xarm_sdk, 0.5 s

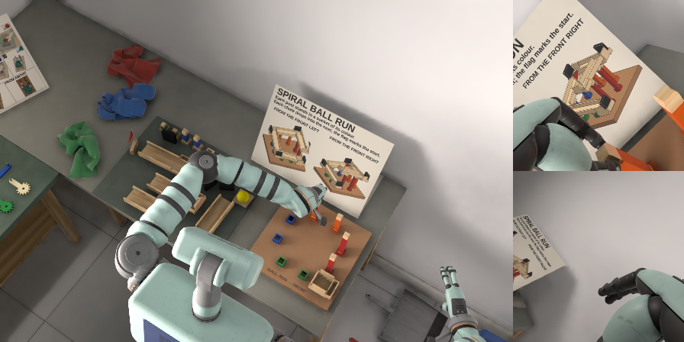R 457 -462 1043, 49 29 -82, 71 41 57, 81, tips 13 -10 103, 18 89 104, 3 90 105. L 593 -40 849, 3 -1 -100, -100 0 -3, 5, tips 13 -26 104, 13 -49 106, 6 -37 53. Base. Camera -203 -299 2501, 42 25 -87, 53 -85 1
right.set_servo_cartesian([456.9, -462.3, 1042.8, 145.2, -0.1, 120.1])
right.set_gripper_position(850)
right.move_thumb(12.6, -10.4, 103.3)
right.move_index(17.8, 89.1, 104.3)
right.move_middle(3.4, 89.5, 105.2)
left.set_servo_cartesian([593.3, -40.5, 849.4, -178.1, -0.4, -89.9])
left.set_gripper_position(49)
left.move_thumb(12.8, -25.6, 104.4)
left.move_index(13.1, -48.7, 105.9)
left.move_middle(5.8, -37.0, 53.1)
base.move(0.0, 0.0, 0.0)

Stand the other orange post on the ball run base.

right.set_servo_cartesian([457.0, -462.3, 1042.7, 145.2, 0.0, 120.1])
right.move_thumb(12.6, -10.2, 103.3)
right.move_index(17.8, 89.0, 104.3)
right.move_middle(3.4, 89.4, 105.3)
left.set_servo_cartesian([593.4, -40.3, 847.4, -177.8, -0.7, -89.9])
left.set_gripper_position(0)
left.move_thumb(13.8, -39.1, 100.1)
left.move_index(15.8, -33.5, 99.8)
left.move_middle(5.7, -36.9, 53.0)
base.move(0.0, -0.1, 0.0)
